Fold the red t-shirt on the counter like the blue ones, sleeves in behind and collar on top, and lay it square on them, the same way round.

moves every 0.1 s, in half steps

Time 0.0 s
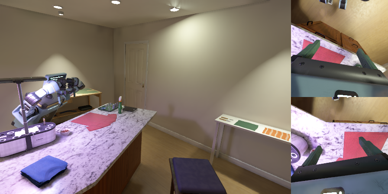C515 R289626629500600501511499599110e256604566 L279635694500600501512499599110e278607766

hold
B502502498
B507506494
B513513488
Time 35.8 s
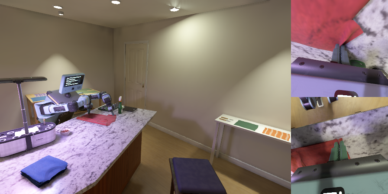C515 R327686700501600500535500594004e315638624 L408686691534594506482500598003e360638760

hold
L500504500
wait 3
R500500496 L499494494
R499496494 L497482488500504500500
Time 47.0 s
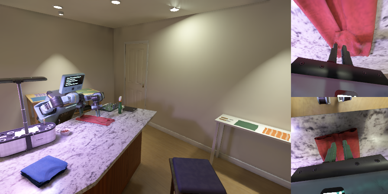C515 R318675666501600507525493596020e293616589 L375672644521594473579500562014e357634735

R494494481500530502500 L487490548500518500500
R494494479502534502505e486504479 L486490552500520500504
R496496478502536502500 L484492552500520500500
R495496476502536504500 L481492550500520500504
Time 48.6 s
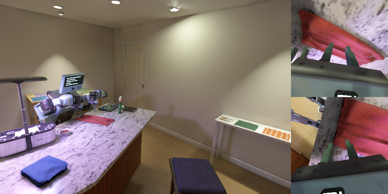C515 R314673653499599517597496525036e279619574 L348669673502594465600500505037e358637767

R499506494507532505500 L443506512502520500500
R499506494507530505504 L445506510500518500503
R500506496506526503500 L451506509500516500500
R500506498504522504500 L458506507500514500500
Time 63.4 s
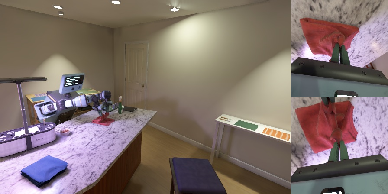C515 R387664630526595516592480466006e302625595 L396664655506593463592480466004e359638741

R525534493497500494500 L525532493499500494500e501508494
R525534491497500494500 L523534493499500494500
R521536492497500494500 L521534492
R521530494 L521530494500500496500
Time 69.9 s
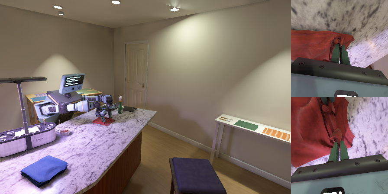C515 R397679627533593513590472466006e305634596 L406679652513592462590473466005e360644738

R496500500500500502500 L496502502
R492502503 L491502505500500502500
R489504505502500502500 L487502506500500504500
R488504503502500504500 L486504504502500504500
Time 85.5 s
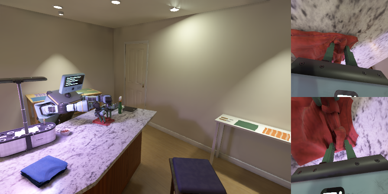C515 R394680628531594514591476466030e304634595 L402679653511592463591476466030e360645741

R498494500 L498494500500500502500
R496490502502500502512 L496488500500500504516
R492484503503500506500 L492482503503500506500
R490478503503500508508 L490478503503500506525
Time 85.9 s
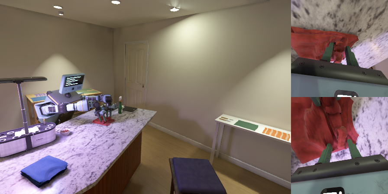C515 R393677629528595515591479466046e305633596 L401677654508593463592479466043e360644740

R489478505503500506500 L490480503503500506500
R490482503501500506500 L492482503503500506500
R496490500500500504500
L500496500500500502500
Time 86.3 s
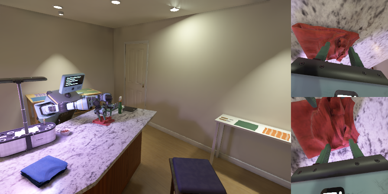C515 R391673629524596516592483465054e305631597 L399673654505594465592482466055e359642738

hold
L500500500
hold
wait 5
R492500503500500500486 L492500503500500500485
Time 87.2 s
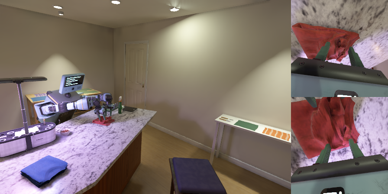C515 R391674629524596517592483465054e305631597 L399673654504594465592483466055e359642738

R485502506500500500472e491490487 L487502506500500500471e502494516
R481502508 L483502506
R481502508500500500477 L481502506500500500478
R485504506 L485504506
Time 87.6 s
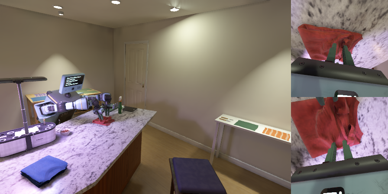C515 R388674631524596516592483465020e303630594 L396674655504594465592483466020e360641742

R490506503500500500497 L490506503500502500497
R496510500 L496508500
R500514500 L500514500500500500500
R504522500 L504518500
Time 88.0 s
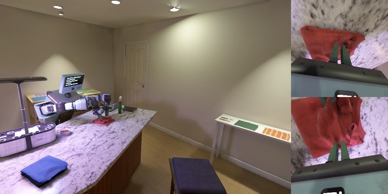C515 R386676631524596516592482465009e302630592 L395675656504594465592483465009e360643743

R506526499 L506522499
R508522497 L506520497
R508516497500500500503 L506516497500500500503
R510510497500500500503 L510508497500500500497
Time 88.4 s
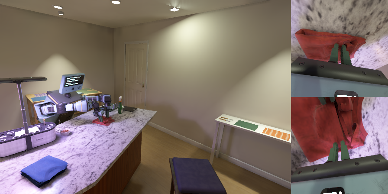C515 R388680631524596516592483465009e303633593 L396679656504594465592483465009e360645743

R513506494500500498494 L513504494500500498500
R517504492500500496494 L515504494500500496500
R519502492498500496500 L519504492497500494505
R523502493497500494506 L523502491497500494500
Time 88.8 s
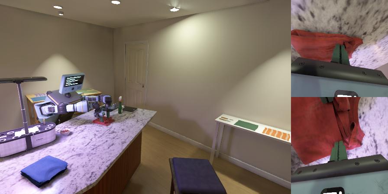C515 R391682629526595516592481466002e304634595 L399681654507593464592480466005e360645741

R525502493497500492500 L525500491497500494500
R527502489497500492500 L525500491497500492500
R527500489497500492497 L525502491497500490500
R525500491497500492500 L525502491497500492500
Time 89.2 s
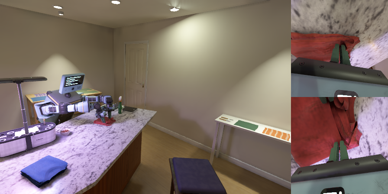C515 R397682627531594514591475466006e306635597 L405681652512592462591475466005e360646738

R523502491497500492500 L525502491497500492500
R523502491497500492507 L525500491497500492500
R525500491497500490500 L525500491497500490500
R527500491497500490500 L527500491497500490500
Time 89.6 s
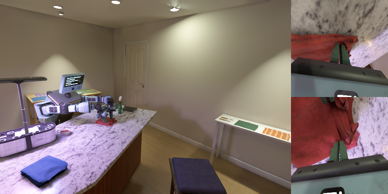C515 R402682626536592512589469467004e307637599 L410681650516590460589469466005e359646736

R527500491497500490500 L529502491497500490500
R527500491497500488500 L527502489497498490500
R525500491495500489500 L525500489497500488500e499496490
R523502491495500491500 L523500491497500490500e497496494
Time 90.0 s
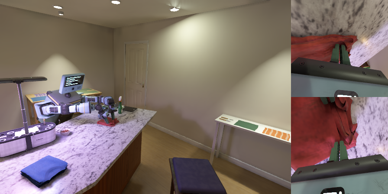C515 R408682623544589509586460468004e309638601 L416681648524588458586461467005e359646733

R521500494497500492500 L521500494495500491500
R515500494497500492500 L515500494497500492500
R509498495497500494504 L510498497497500494500
R504494496500500496500 L504494498498500496500
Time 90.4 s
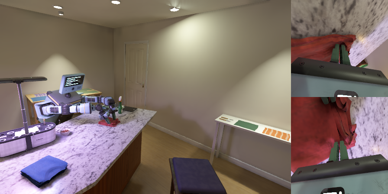C515 R412682622549587507584455469006e309639602 L420681647529585456584455468005e359647732

R500490498500500496503 L502490502500500496504
R498480498500500496500 L500482502500500496500
R496474498500500496500 L498476504
R496468500 L496470504498500498500
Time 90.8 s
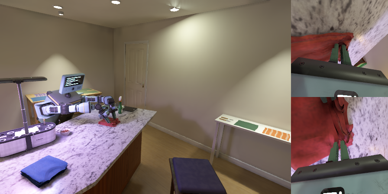C515 R411679622551586507583453469008e308637600 L420678647531584455583453469009e359645734

R496468500498500498504 L496470504498500498503
R496472498 L496472504
R494478499 L496478502
R496486498 L496488500
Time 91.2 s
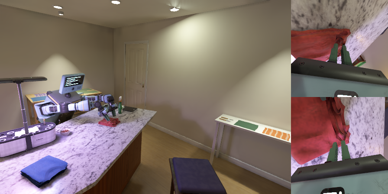C515 R410672622552585506582452470012e307633600 L419671648531583454582452469012e359643735

hold
hold
hold
R500508504500500502503 L498506498500500500503
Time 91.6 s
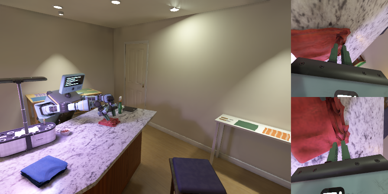C515 R410671621552585506582452469012e307633600 L419671648531583454582452469012e359642735

R503514506502500504497 L496512496502500502497
R503518508502500504500 L495518494502500504500
R501520508502500504495 L493522493503500506500
R501520506500500504500 L493522493
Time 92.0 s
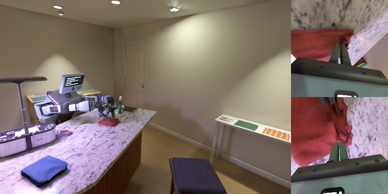C515 R410675623550586507583455469005e308635601 L418675647529585456583455468008e359644734

R502520504500500504500 L495518494500500504500
R502518502 L498516498
R502516500502500502500 L500516500500500502500
R502514498 L502516500500500502503
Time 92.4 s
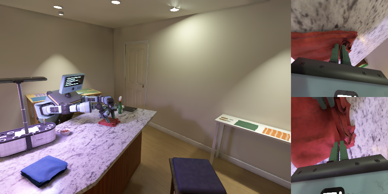C515 R411679623548587508584457468005e309637603 L417679646527586456584457468009e359646733

R502516500500500502500 L502516500500500502503
R500514500 L500514500502500502497
R500512500 L500512500
R500510500 L500510498e500498498
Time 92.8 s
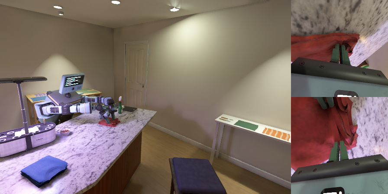C515 R411682623547588508585457468005e310639603 L417682646526586457585458468005e359647732

R502510500500500502500 L502508500
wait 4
L500502500
hold
hold
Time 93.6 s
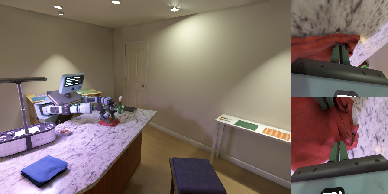C515 R411683623546588508585458468005e310639604 L417683646526586457585458468005e359647732

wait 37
R498504500 L498502500
R496506500 L496504500500500502500
R494506501500500502500 L494504503
R492506503500500504500 L492504503500500504500
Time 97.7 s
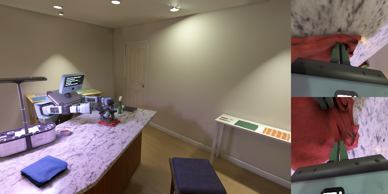C515 R410683623546588508585458468005e310639603 L416683646526587457585459468005e359647733

R489506505502500504500 L491504505
R487506506503500506500 L489502505502500504500
R483506506503500508500 L485502506503500506500
R479506506503500508500e491488489 L481502506503500508500
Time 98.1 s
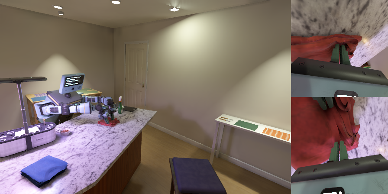C515 R408683625543590510587462468005e309639601 L414683648523588458587462467005e359647735

R473506507503500508500e492488485 L477502509503500508500
R469506509503500510500 L473502509503500510500
R469506511503500512500 L471504509503500510500
R467506512503500512500 L469500509505500509500e500490514
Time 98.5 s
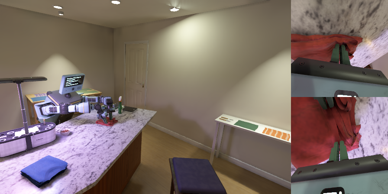C515 R402683627538592512589468467005e307636598 L408683650517590460589468467005e360648737

R465506514503500512500 L469504511505500511500
R463508514503500512500 L467502512503500512500
R465508512505500511500 L467504512503500512500
R465506512505500511500 L467502512505500511500
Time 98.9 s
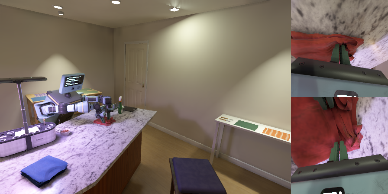C515 R395684629531594514591475466005e305635595 L402684652511592462591476466005e360647740

R465506512503500512500 L467502512505500511500
R465506512503500512500 L469502511503500510500
R467504512503500512500 L471502511503500510500
R469504511503500510500 L473502509503500510500
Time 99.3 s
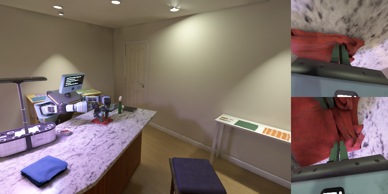C515 R387684632523596517592484465005e303634593 L394684655503594466593485466005e361647743

R473506509503500510500 L477502507503502508500
R479504506503500508509 L481502506503500508508
R490504503503500506500 L494502503503500506500
R504504500503500506514 L506500497502500504512
